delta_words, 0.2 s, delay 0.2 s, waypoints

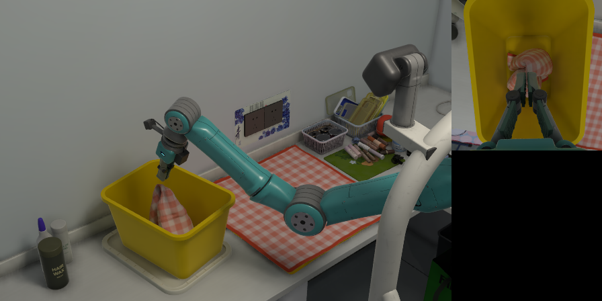R -192 991 1454, -30 92 24, 63 0 78, 2. Camera 1260, -1 53 85, 100 2 0

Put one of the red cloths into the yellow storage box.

R left 16 down 95 away 13 tipaway 0 open 1
